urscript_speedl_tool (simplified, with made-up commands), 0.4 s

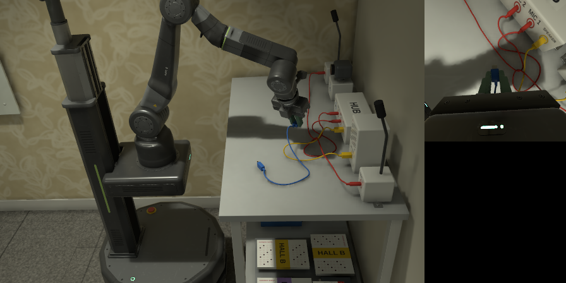R 212 767 1234, 26 91 32, 78 0 -63, 17. Base. Camera 843, -5 55 83, 100 9 0

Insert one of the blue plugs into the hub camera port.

speedl(in_tool([0.188, -0.029, 0.085, -0.44, 0.00, 0.96]), a=5)
rq_move(236)
set_base([0.000, 0.000, 0.000])
